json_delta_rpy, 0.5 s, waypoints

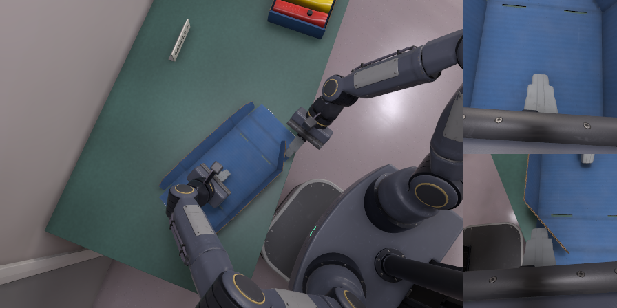R 372 -67 47, 1 71 -70, 100 -1 0, 0. L 475 98 17, -7 -58 -81, -99 12 0, 0. Base. Camera 375 175 972, 13 -14 -98, -77 -64 -1

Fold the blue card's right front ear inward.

{"right": {"position": {"x": 28.4, "y": 63.4, "z": 3.6}, "rotation": {"roll": 0.0, "pitch": 0.0, "yaw": -0.1}}, "left": {"position": {"x": -0.7, "y": -0.1, "z": -6.6}, "rotation": {"roll": 0.3, "pitch": 0.2, "yaw": 0.1}}, "base": {"forward": -0.1, "left": 0.0, "turn_left": 0.0}}
